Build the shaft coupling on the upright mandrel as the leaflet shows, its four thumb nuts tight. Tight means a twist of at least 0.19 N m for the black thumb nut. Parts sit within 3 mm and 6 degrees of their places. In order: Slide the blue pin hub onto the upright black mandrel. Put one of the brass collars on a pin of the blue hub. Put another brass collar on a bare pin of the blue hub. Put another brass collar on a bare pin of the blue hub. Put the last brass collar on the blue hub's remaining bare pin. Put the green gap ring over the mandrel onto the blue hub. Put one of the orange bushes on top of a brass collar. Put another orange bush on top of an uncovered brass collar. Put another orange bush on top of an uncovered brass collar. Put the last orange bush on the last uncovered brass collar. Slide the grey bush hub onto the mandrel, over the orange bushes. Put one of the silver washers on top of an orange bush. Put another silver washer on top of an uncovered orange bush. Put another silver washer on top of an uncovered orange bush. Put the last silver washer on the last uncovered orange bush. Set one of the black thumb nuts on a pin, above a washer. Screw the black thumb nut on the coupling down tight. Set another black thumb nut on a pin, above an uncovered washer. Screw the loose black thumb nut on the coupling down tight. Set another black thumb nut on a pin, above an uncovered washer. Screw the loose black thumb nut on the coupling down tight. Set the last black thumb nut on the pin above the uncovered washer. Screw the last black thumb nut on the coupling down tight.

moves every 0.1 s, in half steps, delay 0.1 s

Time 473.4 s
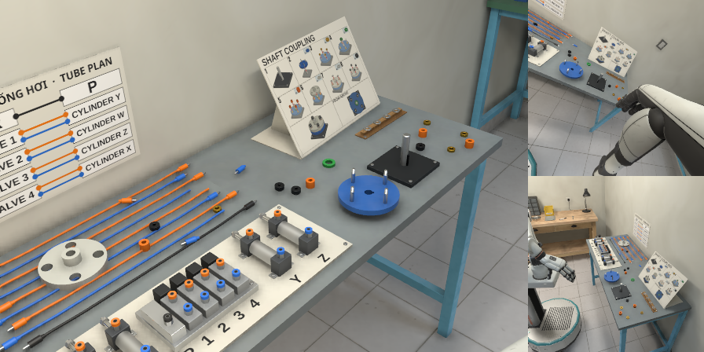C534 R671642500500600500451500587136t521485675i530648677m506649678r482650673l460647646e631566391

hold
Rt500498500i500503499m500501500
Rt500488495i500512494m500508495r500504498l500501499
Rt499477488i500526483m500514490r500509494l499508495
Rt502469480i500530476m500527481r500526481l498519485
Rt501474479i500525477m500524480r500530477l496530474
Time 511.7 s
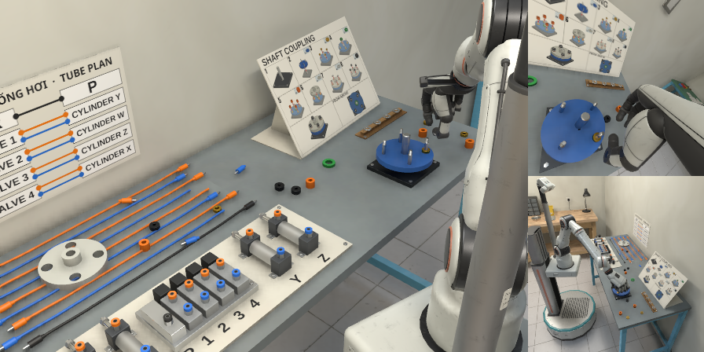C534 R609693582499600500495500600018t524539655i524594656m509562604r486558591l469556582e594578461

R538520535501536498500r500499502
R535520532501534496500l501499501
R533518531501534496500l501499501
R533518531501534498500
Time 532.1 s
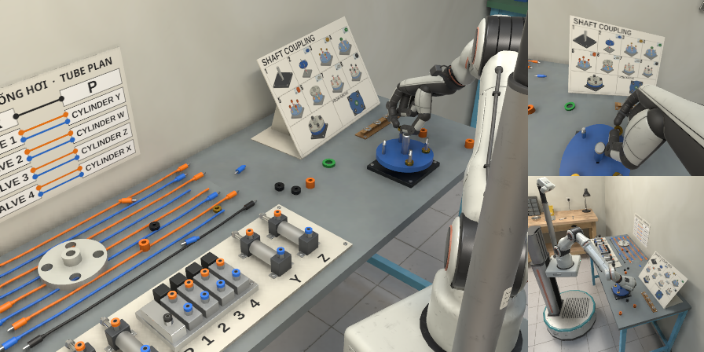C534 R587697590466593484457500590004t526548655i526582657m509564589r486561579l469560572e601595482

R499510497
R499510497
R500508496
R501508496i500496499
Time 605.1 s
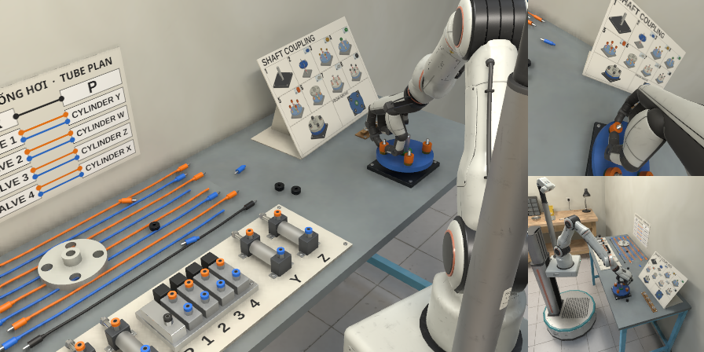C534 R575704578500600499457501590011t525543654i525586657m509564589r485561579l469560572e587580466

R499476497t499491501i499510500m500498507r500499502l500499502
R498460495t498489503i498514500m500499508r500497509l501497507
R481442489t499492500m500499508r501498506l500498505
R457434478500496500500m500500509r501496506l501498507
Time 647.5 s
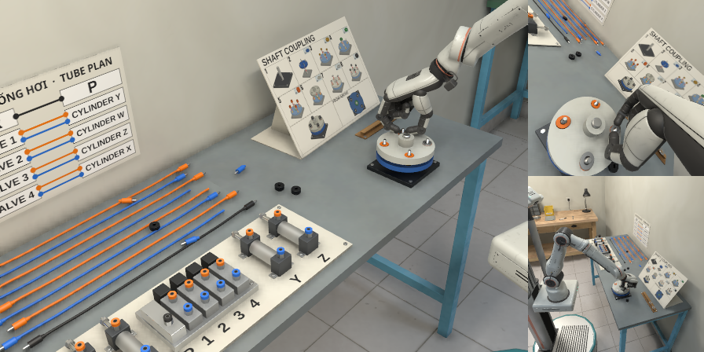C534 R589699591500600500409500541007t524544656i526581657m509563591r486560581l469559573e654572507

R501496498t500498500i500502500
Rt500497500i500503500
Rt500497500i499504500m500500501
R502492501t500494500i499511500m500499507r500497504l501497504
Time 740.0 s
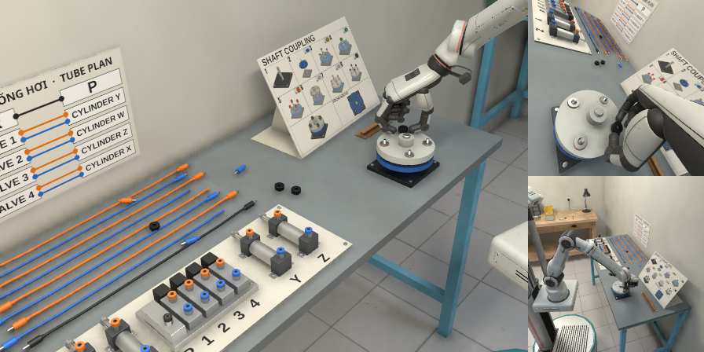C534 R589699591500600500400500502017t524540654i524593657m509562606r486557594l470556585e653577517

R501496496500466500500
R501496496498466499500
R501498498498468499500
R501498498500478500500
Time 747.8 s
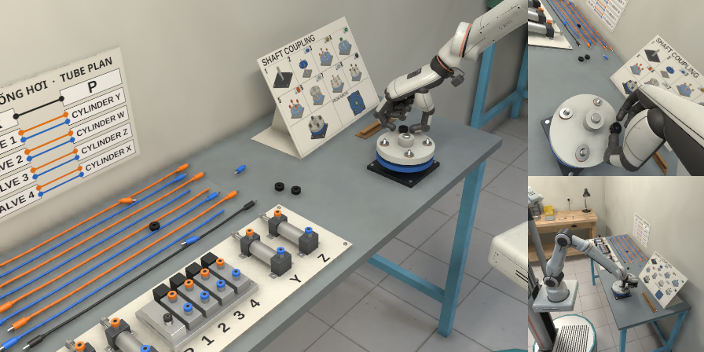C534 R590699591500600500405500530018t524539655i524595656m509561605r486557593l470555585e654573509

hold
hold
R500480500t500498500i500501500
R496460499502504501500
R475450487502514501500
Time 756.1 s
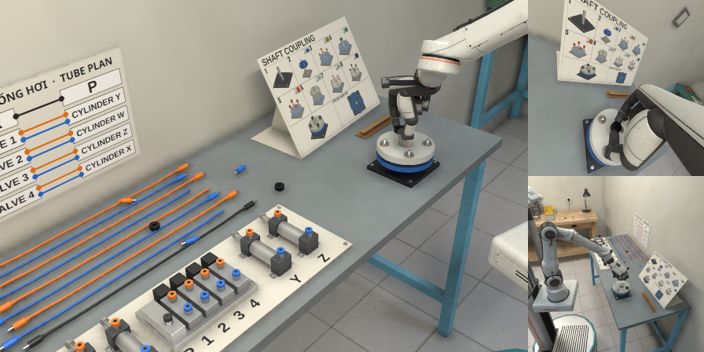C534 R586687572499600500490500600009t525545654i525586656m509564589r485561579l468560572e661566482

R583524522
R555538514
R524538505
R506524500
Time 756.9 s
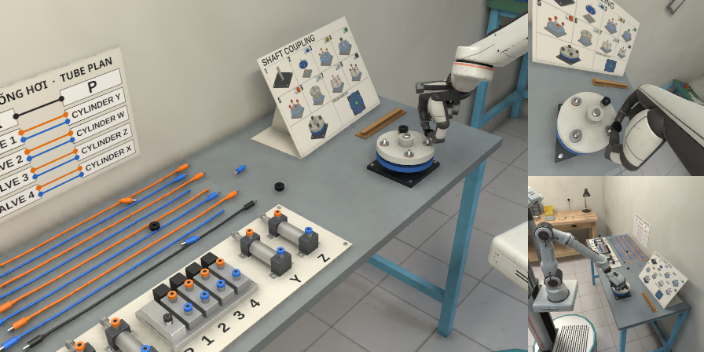C534 R604694576500600500490500600009t525545654i525586656m509564589r485561579l468560572e664566481

hold
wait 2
R500500500
hold
hold
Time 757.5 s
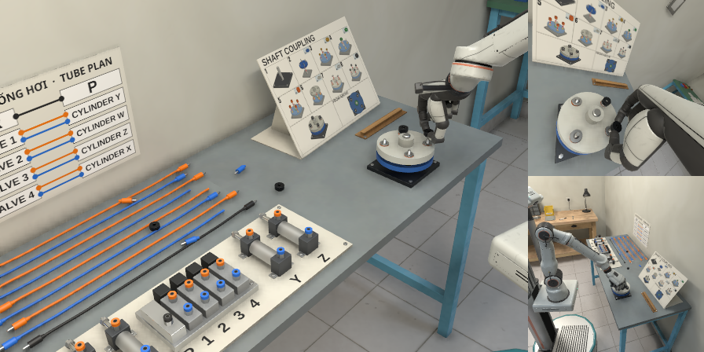C534 R604694576500600500490500600009t525545654i525586656m509564589r485561579l468560572e664566481

hold
R502500501
R502506501
R500510500
R501510498
R501510498
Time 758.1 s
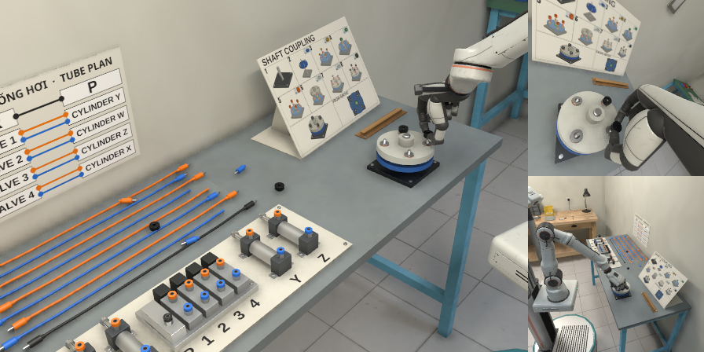C534 R604695576500600500490500600009t525545654i525586656m509564589r485561579l468560572e663566482

R503510499
R502508501
R502508501t501506499i501493497
hold
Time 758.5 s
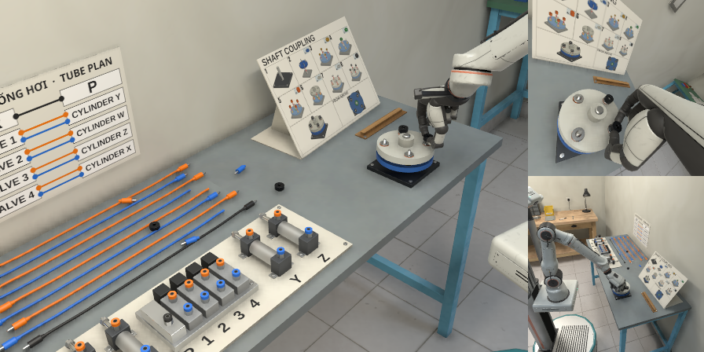C534 R604698576500600500490500600009t525544654i526586656m509564589r485561579l468560572e662566483

R500498500
hold
hold
hold
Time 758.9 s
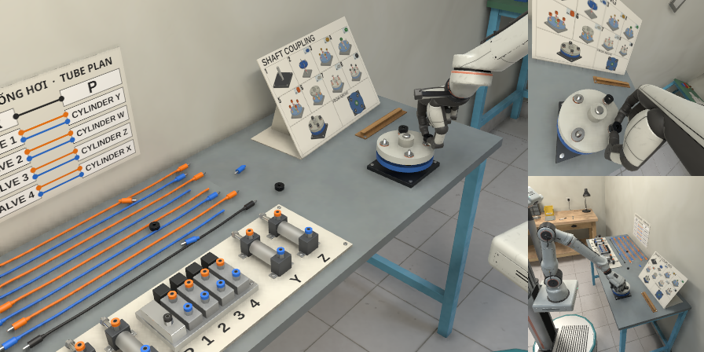C534 R604698576500600500490500600010t524544655i525585655m509564589r485561579l468560572e662566483

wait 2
Rt501506498i501495498m500500501r500500501l500500501
Rt500498500i500502500m500500503r500499502l500499502
Rt499495500i500505500m500499504r500499503l501499503
Rt496496500i504504500m500499504r500499503l501499503
Rt490500500i510500500m500500503r500500503
Rt486504500i513496500m500500503r500500503l501500502
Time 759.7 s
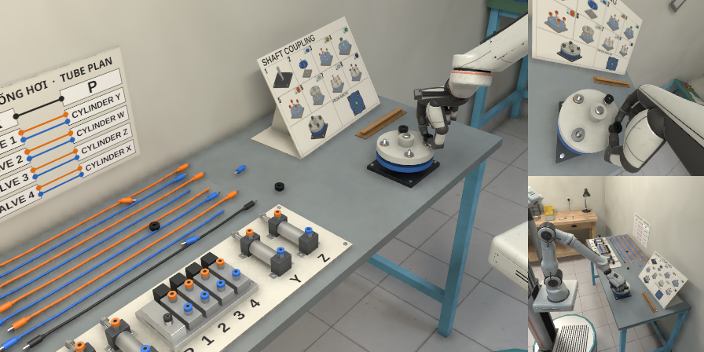C534 R604698576500600500490500600015t522540655i528590656m509563594r486560583l469559575e662566483

Rt487506500i511494500
Rt494507500i505494500m500500502r500499502l501500502
Rt501508499i499493498
Rt506509498i495491497m500500501
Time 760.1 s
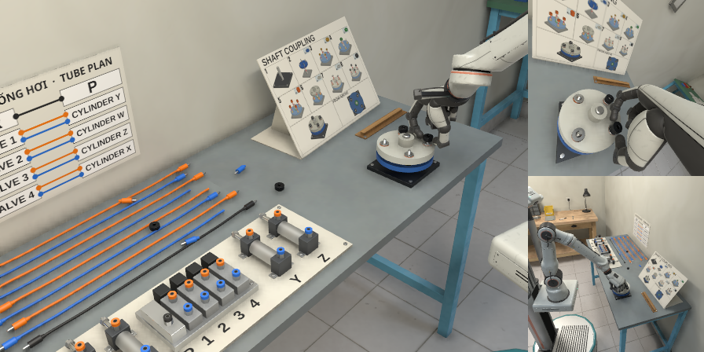C534 R604698576500600500490500600007t508546655i540584656m509563596r486560586l469558577e662566483

Rt507507499m500500501r500500501
Rt507505499i496495498
Rt507505498i495495497m500500501
Rt508504497i494496497r500500501l500499501
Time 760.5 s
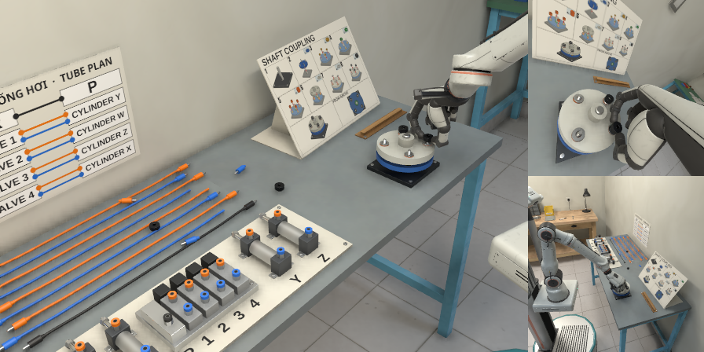C534 R604698576500600500490500600002t511549655i538581656m509563597r486559587l469558578e662566483

Rt509504497i494496497m500500501
Rt510505497i495496497
Rt510506497i495495497
Rt509506497i495495497
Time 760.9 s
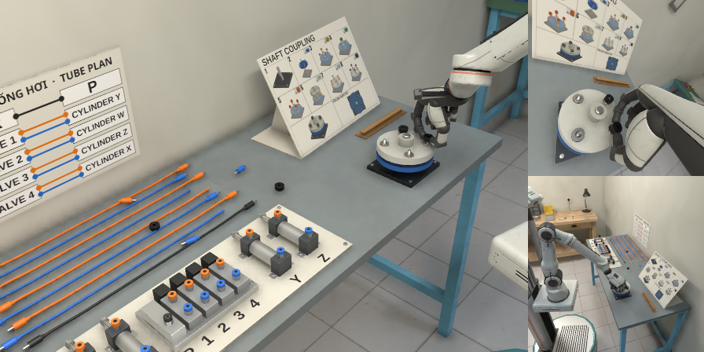C534 R604698576500600500490500600007t518545655i532584656m509563598r486559588l469557579e662566483

Rt508507497i496494497
Rt504500500i497501500
Rt502497500i499503500
Rt501495500i500505500
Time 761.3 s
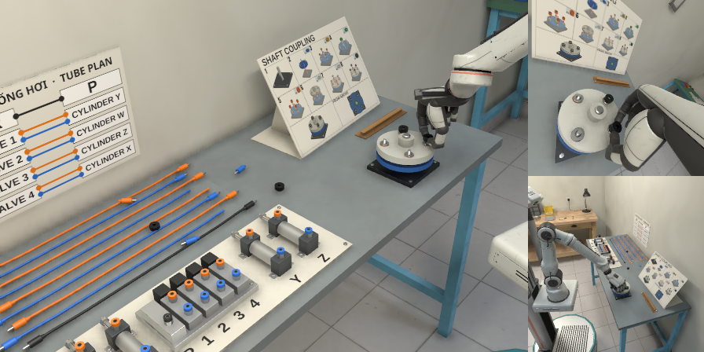C534 R604698576500600500490500600010t524543655i526586656m509563598r486559588l469557579e662566483

Rt498497499i502503499
Rt492499500i507501500
Rt487503500i512497500
Rt486506500i513495500
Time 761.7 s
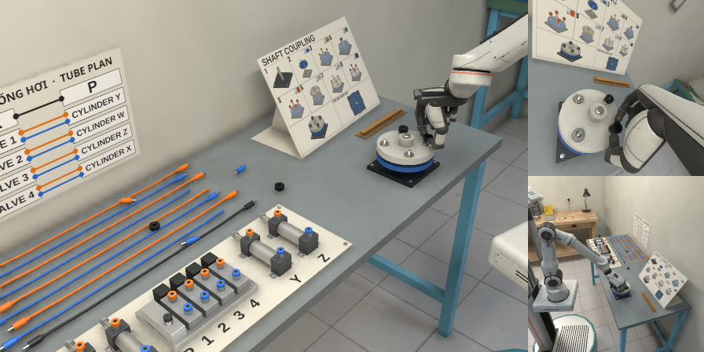C534 R604698576500600500490500600015t521540655i528590655m509563598r486559588l469557579e662566483

Rt491507500i508494500
Rt499508499i501493499
Rt505509499i496491498
Rt507509498i495491497
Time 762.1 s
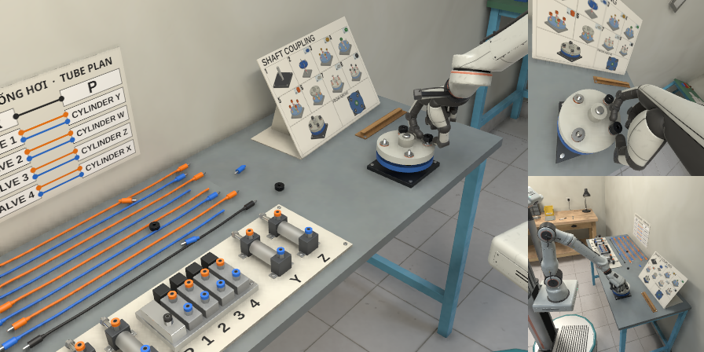C534 R604698576500600500490500600003t509548655i540582655m509563598r486559588l469557579e662566483

Rt507506499i496494498
Rt507505498i496495497m500500501
Rt508504498i495496497
Rt509504497i494496497
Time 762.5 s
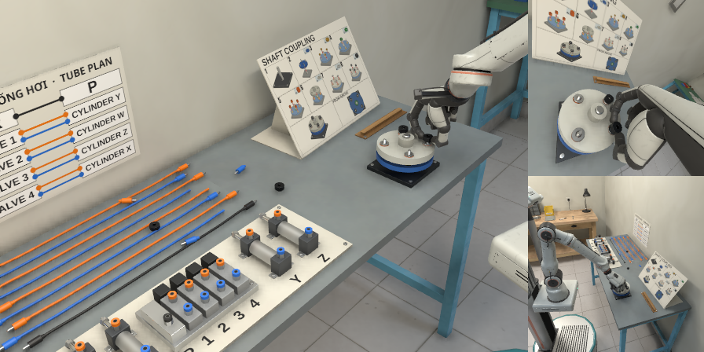C534 R604698576500600500490500600002t511549655i538580656m509563599r486559588l469557579e662566483

Rt510504497i494496497
Rt510505497i493496497
Rt510506497i494495497
Rt509507497i495495497
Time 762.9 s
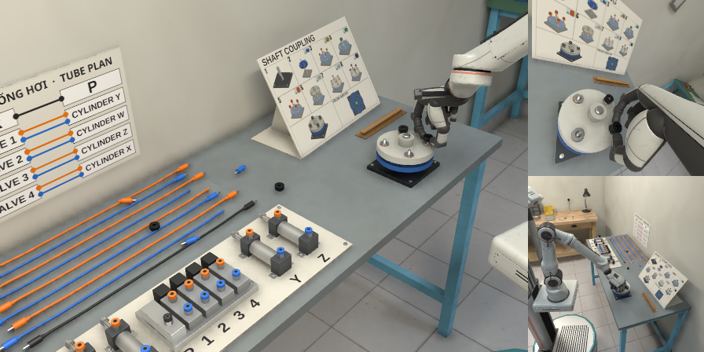C534 R604698576500600500490500600007t517545655i532584656m509563599r486559588l469557579e662566483

Rt508507497
Rt503499499i498502499
Rt501496500i499505500
Ri501505500
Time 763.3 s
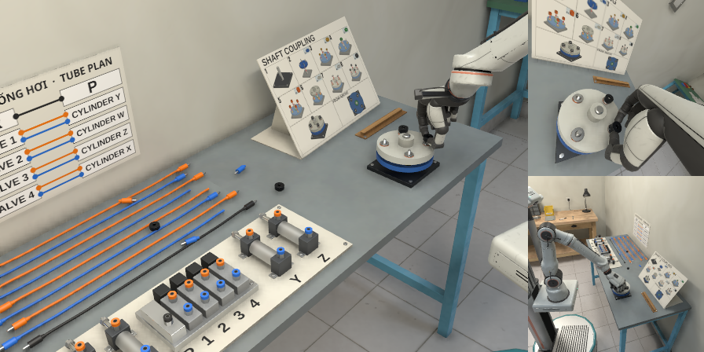C534 R604698576500600500490500600011t524543655i525586655m509563599r486559588l469557579e662566483

Rt495498500i505502500
Rt489501500i511498500
Rt485505500i513495500
Rt489506500i511494500
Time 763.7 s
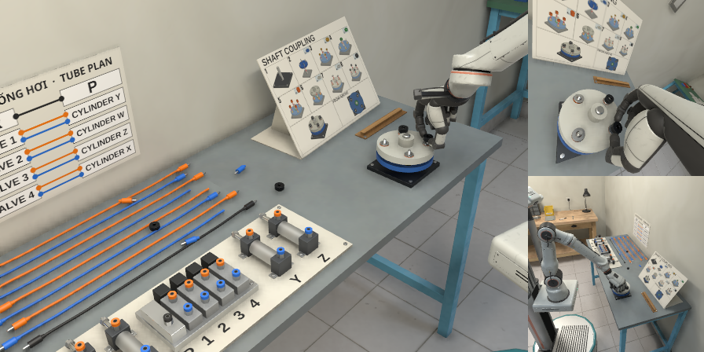C534 R604698576500600500490500600015t519540655i531589656m509563599r486559588l469557579e662566483

Rt496507499i504494499
Rt503508498i498492498
Rt506509498i494491497
Rt506506499
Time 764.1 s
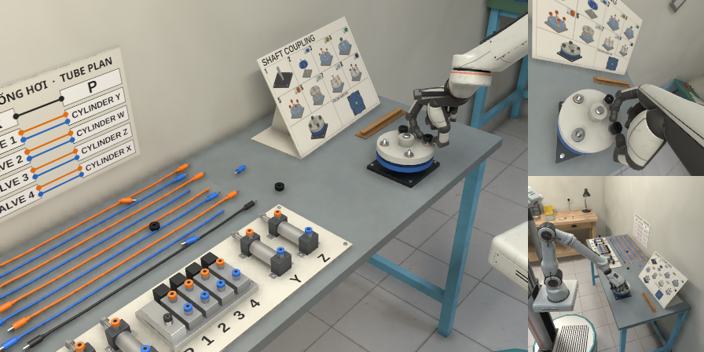C534 R604698576500600500490500600003t510548654i540581655m509563599r486559588l469557579e662566483

R502500501t506505499i496495498
Rt507504498i496496497
Rt508504498i495496498
Rt509504497i494497497
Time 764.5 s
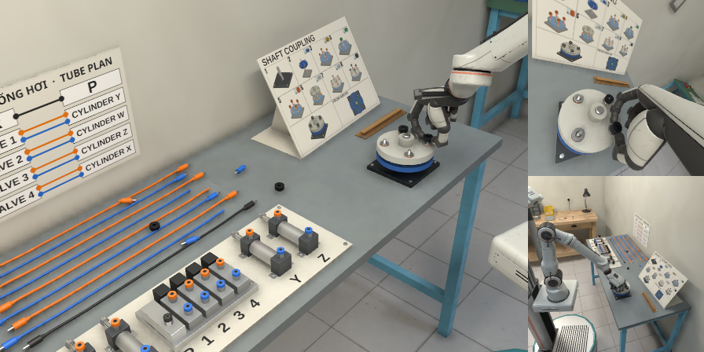C534 R604698576500600500490500600003t512548655i537581655m509563599r486559588l469557579e662566483

Rt510505497i494496497
Rt510506497i494496497
Rt509507497i495495497
Rt508507497i496494497
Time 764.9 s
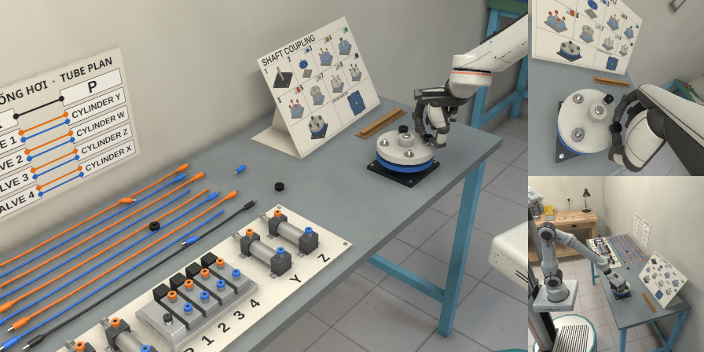C534 R604698576500600500490500600008t520544655i529584655m509563599r486559588l469557579e662566483

Rt503500500i497501500
Rt502497500i499504500
Rt501496500i500505500
Rt498497500i504503500
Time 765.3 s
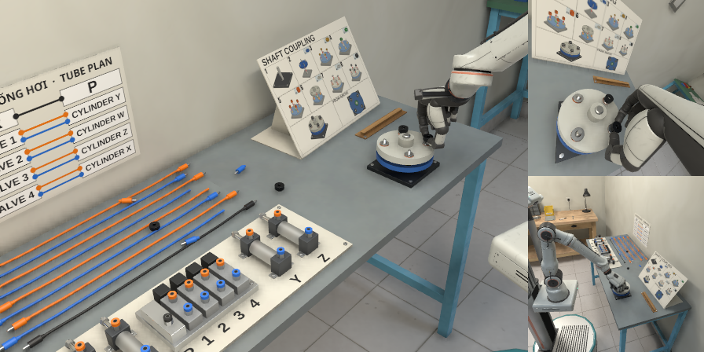C534 R604698576500600500490500600013t524542655i525588655m509563599r486559588l469557579e662566483

Rt491500500i508500500
Rt486504500i512496500
Rt486506500i512494500
Rt493507500i507494500
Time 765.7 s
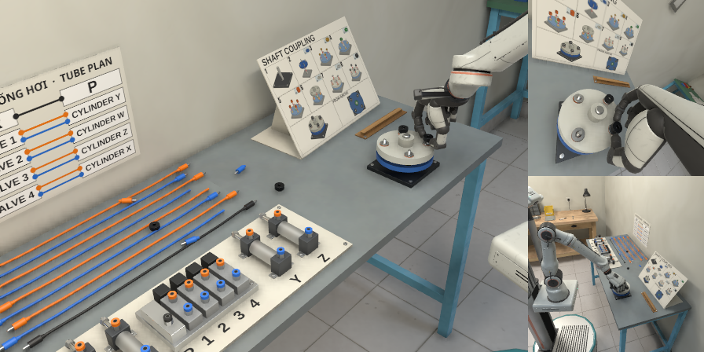C534 R604698576500600500490500600012t513542655i536587656m509563599r486559588l469557579e662566484

Rt500508499i500493499
Rt506509498i496492497
Rt506508498i495492497
Rt507505499i496495498
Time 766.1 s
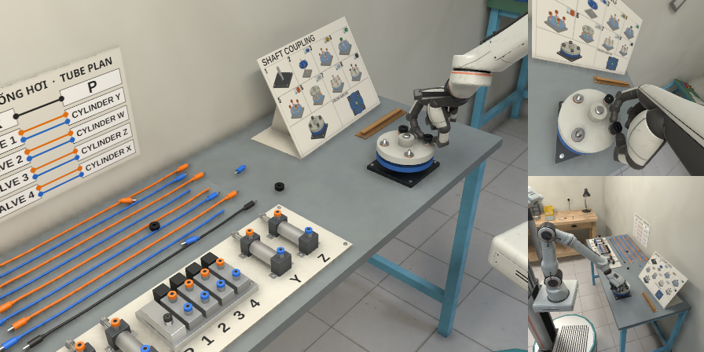C534 R604698576500600500490500600001t510549655i539580655m509563599r486559588l469557579e662566484

Ri495495498
Rt508504498i495496497
Rt509504497i495496497
Rt510504497i494496497
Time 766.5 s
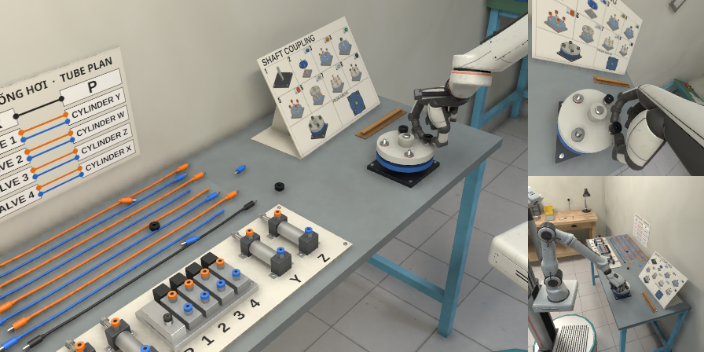C534 R604698576500600500490500600003t512548656i536581656m509563599r486559588l469557579e662566483

Rt510505497i494496497
Rt509506497i494495497
Rt508507497
Ri498494497
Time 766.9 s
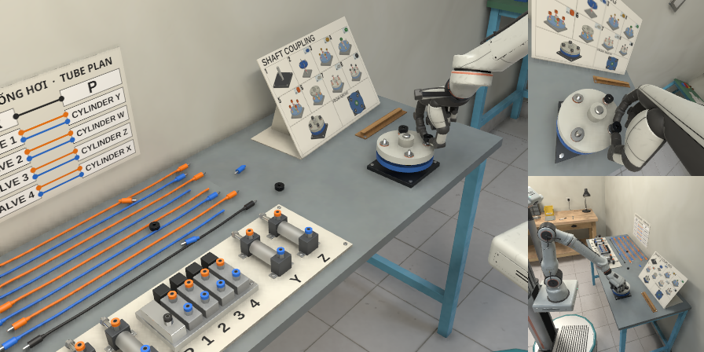C534 R604698576500600500490500600009t521544655i528585656m509563599r486559588l469557579e662566483

Rt503498500i499503500
Rt502496500i499505500
Rt500496499i501505500
Rt494498499i506502500
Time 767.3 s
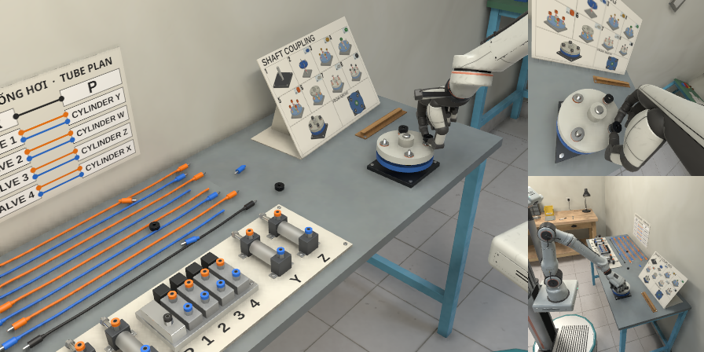C534 R604698576500600500490500600013t524541655i526588656m509563599r486559588l469557579e662566483

Rt488502500i511498500
Rt485505500i513495500
Rt490507500i509494500
Rt497507499i503493499
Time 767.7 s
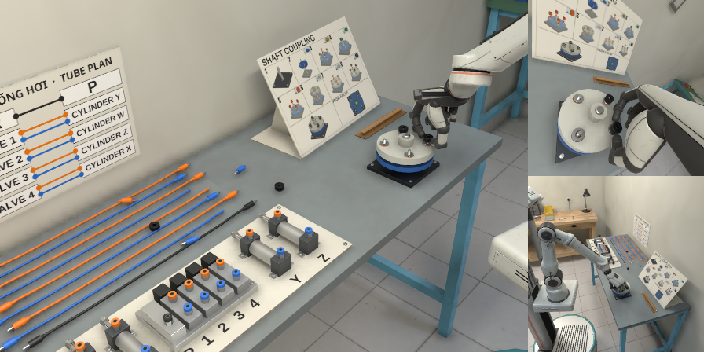C534 R604698576500600500490500600012t513542655i537587656m509563599r486559588l469557579e662566484

Rt504509499i497492498
Rt506509498i494491497
Rt506506499i495494498
Rt507505499
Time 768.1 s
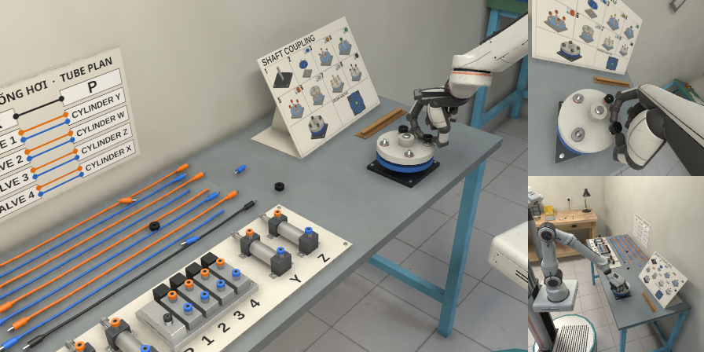C534 R604698576500600500490500600002t510549655i538580655m509563599r486559588l469557579e662566483

Ri496496497
Rt509504498i495496497
Rt510504497i494496497
Rt510505497i493496497
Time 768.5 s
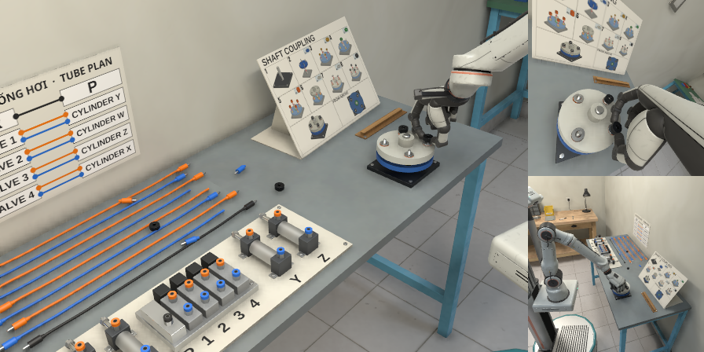C534 R604698576500600500490500600004t513547655i536582656m509563599r486559588l469557579e662566483

Rt510506497i494495497
Rt509507497i495494497
Rt508507497i497494497
Rt503499499i498501499
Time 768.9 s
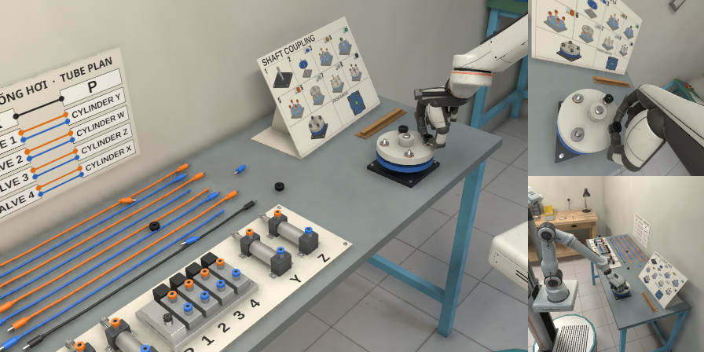C534 R604698576500600500490500600009t521544655i527585656m509563599r486559588l469557579e662566483

Rt501496499i499504499
Ri501505500
Rt496498500i504503500
Rt491501500i510500500
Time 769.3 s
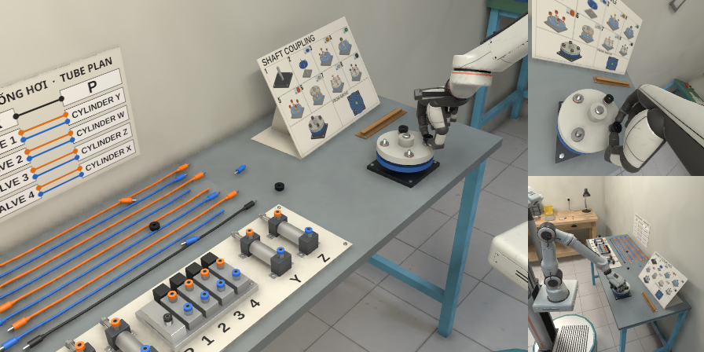C534 R604698576500600500490500600014t524541654i525588655m509563599r486559588l469557579e662566483

Rt486504500i513496500
Rt488506500i512494500
Rt494507500i505493500
Rt501508499i498492498
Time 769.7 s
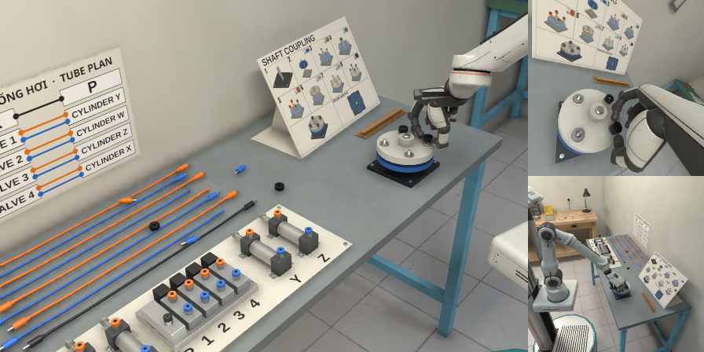C534 R604698576500600500490500600010t510544655i539586656m509563599r486559588l469557579e662566484

Rt506509498i495491497
Rt507507499i495493498
Rt506505499i496495498
Rt507504498i496496497
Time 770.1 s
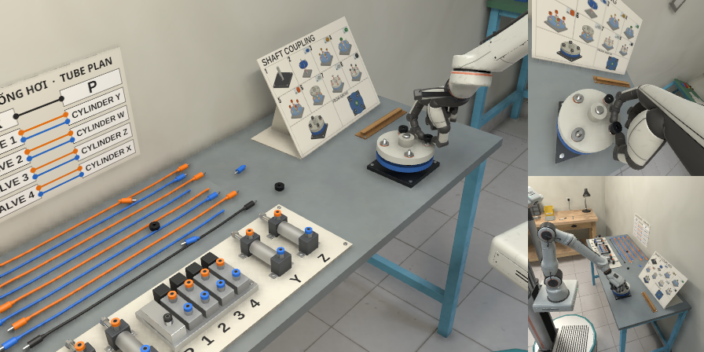C534 R604698576500600500490500600001t511549655i539580655m509563599r486559588l469557579e662566484

Rt508504498i495496497
Rt509504498i494496497
Rt510504497i494496497
Rt510505497i494496497
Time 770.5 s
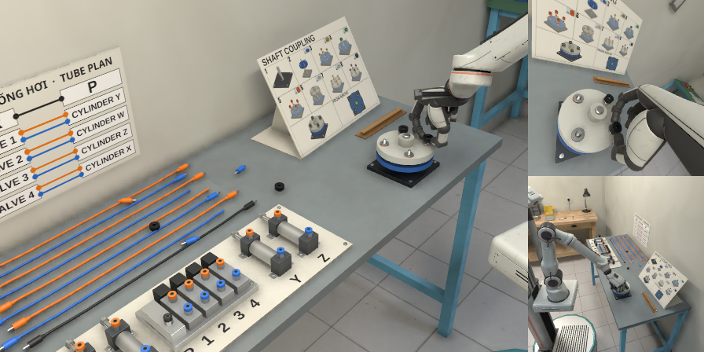C534 R604698576500600500490500600006t515546655i534583656m509563599r486559588l469557579e662566483

Rt510506497i495495497
Rt509507497i496494497
Rt504500500i497501500
Rt502498500i498503500
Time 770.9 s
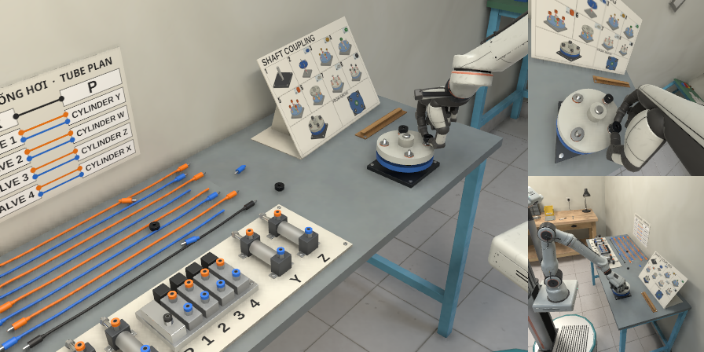C534 R604698577500600500490500600009t523544655i526585656m509563599r486559588l469557579e662566483

Rt501496500i499505500
Rt499497499i502504499
Rt493499500i508501500
Rt487503500i512497500
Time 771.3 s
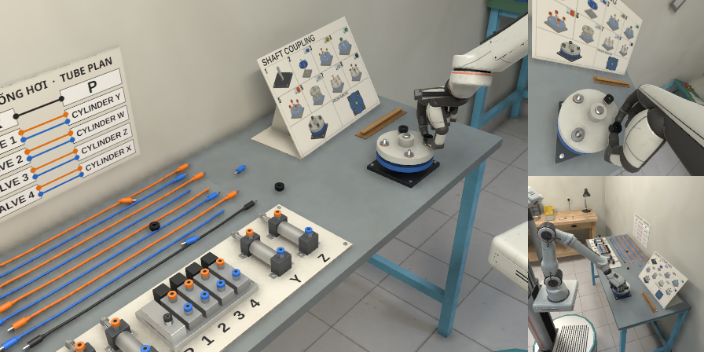C534 R604698576500600500490500600015t524540655i526589656m509563599r486559588l469557579e662566483

Rt486506500i513494500
Rt491507499i508494499
Rt499507499i501493499
Rt505509498i496492498
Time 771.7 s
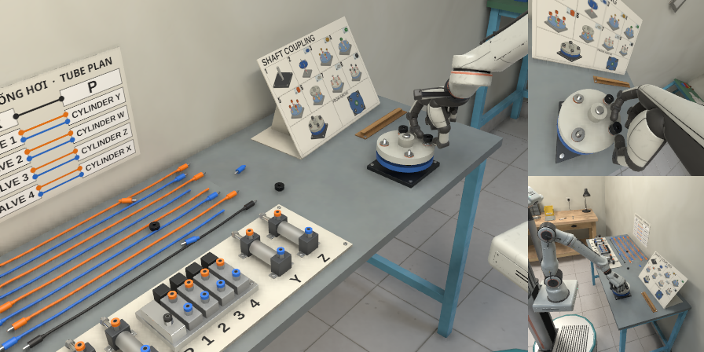C534 R604698576500600500490500600008t509545655i540585655m509563599r486559588l469557579e662566484

Rt507509499i495491498
Rt506506499i496494498
Rt507505499i496495498
Rt508504498i495496497
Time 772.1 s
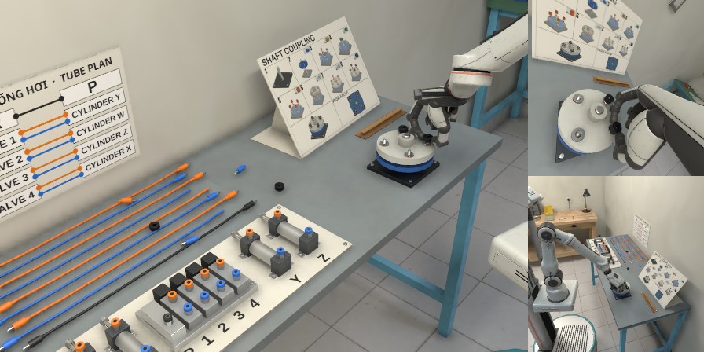C534 R604698576500600500490500600001t511549655i538580656m509563599r486559588l469557579e662566483

Rt509504498i494496497
Rt510504497i494496497
Rt510505497i494496497
Rt509506497i494495497
